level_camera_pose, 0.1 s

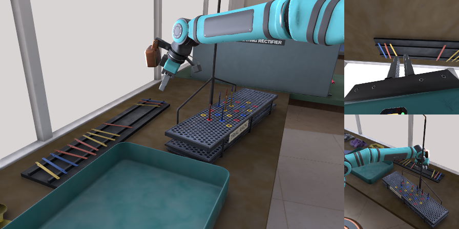R -26 306 984, -36 90 24, -22 17 -96, 13. Base. Camera 438, 1 39 92, 100 -2 0
R494577496464590524478517404013 B500500500

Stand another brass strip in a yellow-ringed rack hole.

R484585506482598512483509402013
